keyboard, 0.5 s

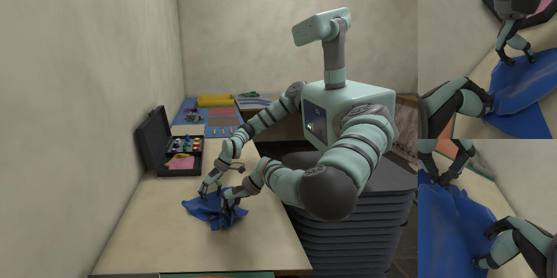R -11 535 715, -1 100 0, -90 -1 -44, 44, tips 13 11 105, 17 68 105, 3 68 105. L 48 510 593, -13 99 0, 99 13 -1, 0, tips 11 -37 104, 18 -42 105, 3 -42 107. Base. Camera 548, -2 38 93, 100 4 0

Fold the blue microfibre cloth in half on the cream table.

R> x14 thumb 0 7 0 index 0 -8 0 middle 0 -8 0
